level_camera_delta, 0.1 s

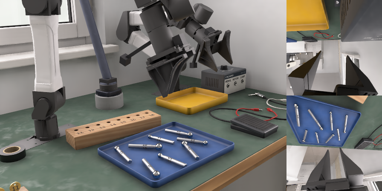R 50 213 779, 36 91 -20, 45 1 89, 32. L 281 231 1170, 56 50 -65, 81 -21 54, 75. Camera 357, -1 28 96, 100 3 0

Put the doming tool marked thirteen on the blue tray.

R491494502500500499500 L500500500
